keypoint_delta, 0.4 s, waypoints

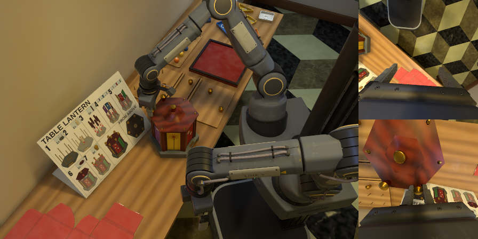R -108 984 810, 0 100 0, -30 0 -96, 23. L 50 864 368, 0 100 0, 20 0 -98, 110. Base. Camera 1987, 0 79 61, 100 0 0

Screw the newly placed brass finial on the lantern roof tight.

R499500501508499464495499534 L500500500500500501500500501 B500500500
